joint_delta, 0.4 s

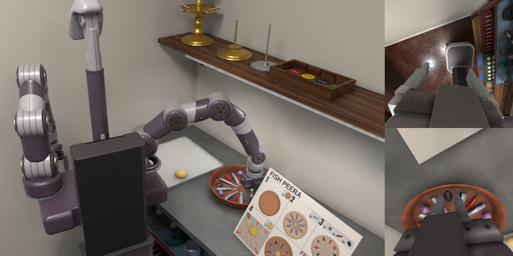R joints 111 49 16 85 0 31 78, -103 -606 43, 0 0 -100, 17 99 0, 28. L joints -14 0 37 125 1 18 -2, 292 128 137, 0 0 -100, -26 -97 0, 94. Torso joints 738. Base. Camera -1173 246 1118, 78 -40 -48, -45 -89 3

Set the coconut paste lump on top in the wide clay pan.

R421346541659501457573544 L499500500500500500501500 B500500500
